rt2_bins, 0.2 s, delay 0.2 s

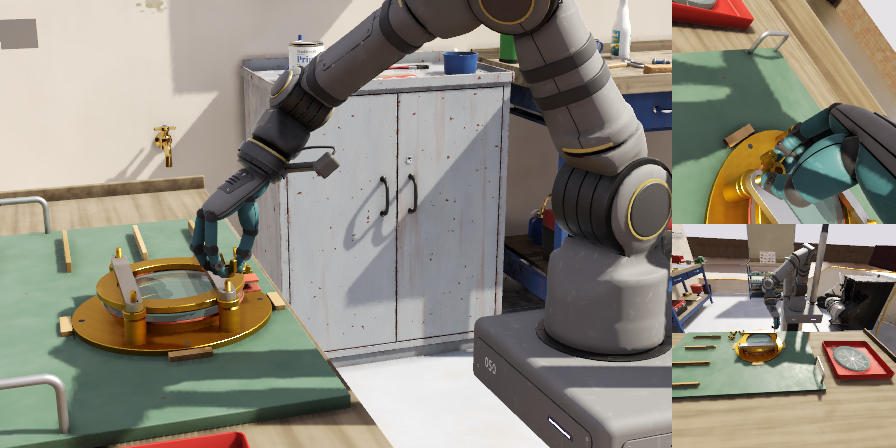R 450 -194 106, 3 1 -100, 97 23 3, 9, tips 13 28 104, 18 49 105, 3 51 105. Base. Camera 645 873 476, -28 -92 -29, -95 30 -1

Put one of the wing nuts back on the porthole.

0 127 127 126 126 128 128 255 128 128 128 128 129 128 128 127 127 128 128 128
